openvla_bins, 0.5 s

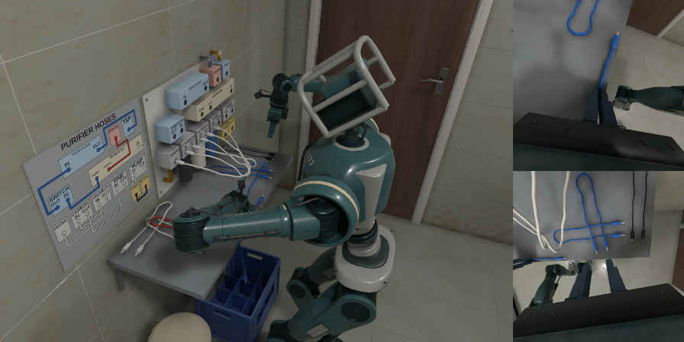R 59 -152 1504, -17 79 59, 22 -55 80, 28. L -31 167 1376, 14 34 93, 96 17 -21, 5. Base. Camera 1763, 1 -83 -56

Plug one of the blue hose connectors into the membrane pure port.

128 128 128 128 128 128 64 133 123 122 128 128 128 0 128 128 128
